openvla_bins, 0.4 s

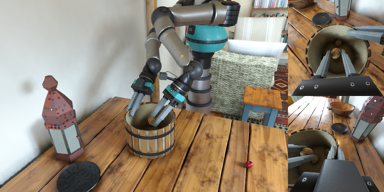R -54 64 789, -41 84 -36, -85 -21 48, 10. L 36 89 759, -60 78 19, -31 -44 85, 36. Camera 543, -6 -88 -48

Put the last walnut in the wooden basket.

128 128 128 128 128 128 23 127 133 130 128 127 128 102
